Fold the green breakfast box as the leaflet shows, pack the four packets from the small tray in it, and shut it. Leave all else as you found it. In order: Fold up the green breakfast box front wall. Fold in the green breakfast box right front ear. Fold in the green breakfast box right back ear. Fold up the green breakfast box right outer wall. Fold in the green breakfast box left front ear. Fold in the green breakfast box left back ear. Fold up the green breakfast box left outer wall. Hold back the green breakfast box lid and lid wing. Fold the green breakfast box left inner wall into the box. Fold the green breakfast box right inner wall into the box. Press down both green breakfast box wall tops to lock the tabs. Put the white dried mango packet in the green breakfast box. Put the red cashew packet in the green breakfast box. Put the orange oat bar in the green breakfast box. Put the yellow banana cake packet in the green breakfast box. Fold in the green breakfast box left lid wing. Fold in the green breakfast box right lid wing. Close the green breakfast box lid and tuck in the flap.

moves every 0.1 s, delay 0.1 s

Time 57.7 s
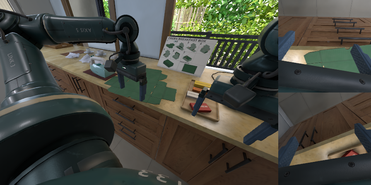C537 R552562289501600501429500570110e603524235 L491563328500600501429499570110e416511325 E544537

hold
B500501500
B500504501
B500508503
B500511505
B499515506
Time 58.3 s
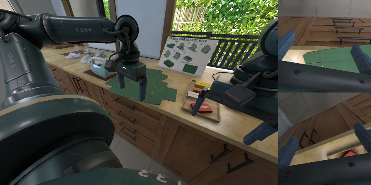C537 R552562289501600501429500570110e602524236 L491563328500600501429499570110e415511325 E544537

B499519506
B499522507
B499525509
B499528510
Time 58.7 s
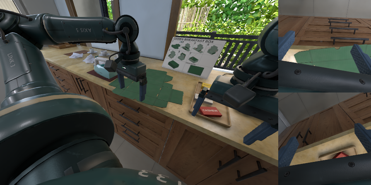C537 R552562289501600501429500570110e602524237 L491563328500600501429499570110e414511325 E544537

B499530511
B499532512
B499534513
B499536513
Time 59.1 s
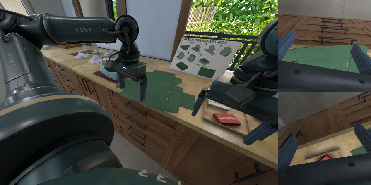C537 R552562289501600501429500570110e601524237 L491563328500600501429499570110e414511326 E544537

B499538513
B498539514
B498539514
B498538514
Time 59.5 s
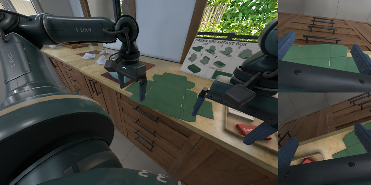C537 R552562289501600500429500570110e601524237 L491563328500600501429499570110e414511326 E544537

B499538514
B499538514
B499537514
B498536513
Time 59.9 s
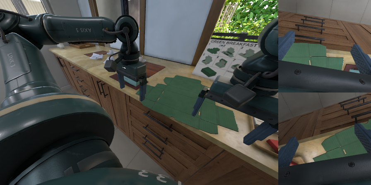C537 R552562289501600500429500570110e601524237 L491563328500600501429499570110e414511326 E544537

B498534512
B499532511
B499529511
B499527510
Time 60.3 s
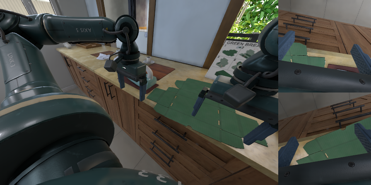C537 R552562289501600500429500570110e602524237 L491563328500600501429499570110e414511325 E544537

B499524509
B500521507
B500517506
B500514505
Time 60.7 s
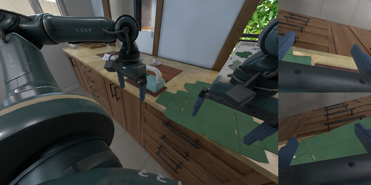C537 R552562289501600500429500570110e603524236 L491563328500600501429499570110e415511325 E544537

B499510504
B499506502
B500503501
hold
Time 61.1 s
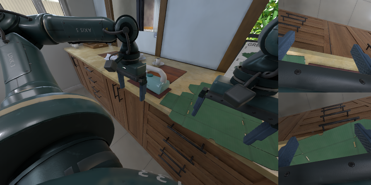C537 R552562289501600500429500570110e603524235 L491563328500600501429499570110e416511325 E544537

hold
hold
hold
E493500
E472500
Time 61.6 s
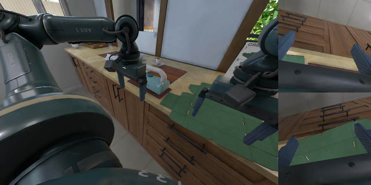C537 R552562289501600501429500570110e603524235 L491563328500600501429499570110e416511325 E544537

E440499
E407499
E384498
E377498
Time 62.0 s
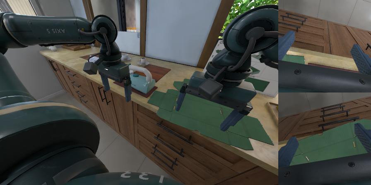C537 R534562301501600501413500549110e598524263 L465563322500600501413499549110e393511300 E529536

E387498
E414499
hold
hold
